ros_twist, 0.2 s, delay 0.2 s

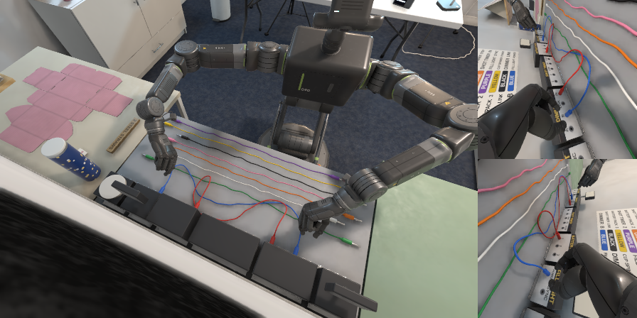R 628 -474 86, 64 -20 -74, 30 95 -1, 11, tips 15 28 124, 15 66 125, 6 43 74, -10 41 65, -21 39 60. L 688 73 87, 67 6 -74, -8 100 1, 12, tips 15 -28 124, 15 -66 125, 6 -43 74, -10 -40 65, -21 -38 58. Base. Camera 870 -75 789, -46 -18 -87, -31 95 -3

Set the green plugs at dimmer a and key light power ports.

right_twist: {linear: {x: -0.031, y: -0.045, z: 0.008}, angular: {x: -0.01, y: 0.01, z: -0.69}}
right_gripper: {position: 0.011}
right_thumb: {thumb_x: 0.000, thumb_y: 0.000, thumb_z: 0.000}
right_index: {index_x: 0.000, index_y: 0.000, index_z: 0.000}
right_middle: {middle_x: 0.000, middle_y: 0.000, middle_z: 0.000}
right_ring: {ring_x: 0.000, ring_y: 0.000, ring_z: 0.000}
right_little: {little_x: 0.000, little_y: 0.000, little_z: 0.000}
left_twist: {linear: {x: -0.020, y: 0.054, z: 0.008}, angular: {x: 0.02, y: -0.01, z: 0.64}}
left_gripper: {position: 0.012}
left_thumb: {thumb_x: 0.000, thumb_y: 0.000, thumb_z: 0.000}
left_index: {index_x: 0.000, index_y: 0.000, index_z: 0.000}
left_middle: {middle_x: 0.000, middle_y: 0.000, middle_z: 0.000}
left_ring: {ring_x: 0.000, ring_y: 0.000, ring_z: 0.000}
left_little: {little_x: -0.002, little_y: -0.005, little_z: 0.003}
cmd_vel: {linear: {x: 0.000, y: 0.000}, angular: {z: 0.00}}
